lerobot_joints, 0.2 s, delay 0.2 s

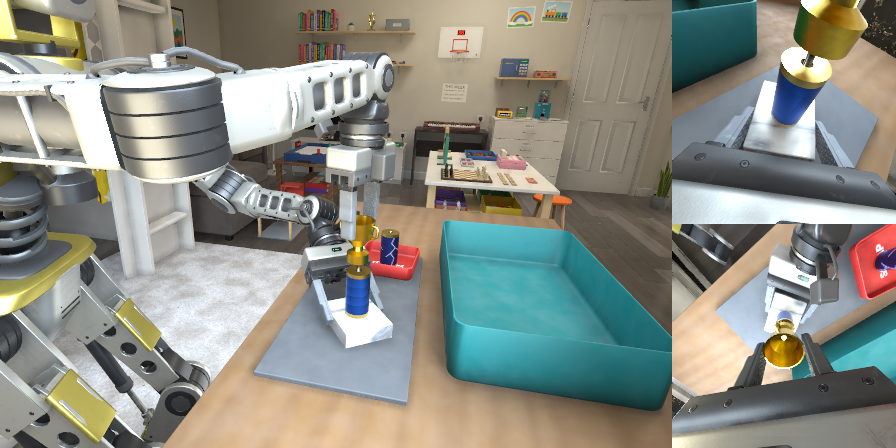R joints 90 26 -82 79 -91 98 -87, 513 -117 183, 0 0 -100, 64 77 0, 48. L joints 41 11 -54 78 -114 46 -34, 511 -105 29, 26 -79 -56, -95 -32 0, 80. Torso joints 353. Base. Camera 434 -677 384, 7 94 -33, 100 -7 2
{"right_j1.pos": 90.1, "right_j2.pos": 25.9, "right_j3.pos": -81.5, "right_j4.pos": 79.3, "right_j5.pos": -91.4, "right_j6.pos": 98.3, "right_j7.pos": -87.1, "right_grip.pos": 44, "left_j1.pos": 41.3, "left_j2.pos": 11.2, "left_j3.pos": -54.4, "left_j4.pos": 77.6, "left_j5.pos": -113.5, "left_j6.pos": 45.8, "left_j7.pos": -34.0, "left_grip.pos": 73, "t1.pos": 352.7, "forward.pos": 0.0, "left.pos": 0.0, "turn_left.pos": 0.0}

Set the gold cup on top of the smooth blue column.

{"right_j1.pos": 89.9, "right_j2.pos": 25.7, "right_j3.pos": -81.6, "right_j4.pos": 78.8, "right_j5.pos": -91.6, "right_j6.pos": 98.1, "right_j7.pos": -87.4, "right_grip.pos": 35, "left_j1.pos": 41.4, "left_j2.pos": 11.2, "left_j3.pos": -54.4, "left_j4.pos": 77.6, "left_j5.pos": -113.6, "left_j6.pos": 45.8, "left_j7.pos": -33.9, "left_grip.pos": 63, "t1.pos": 352.7, "forward.pos": -0.1, "left.pos": 0.0, "turn_left.pos": 0.0}
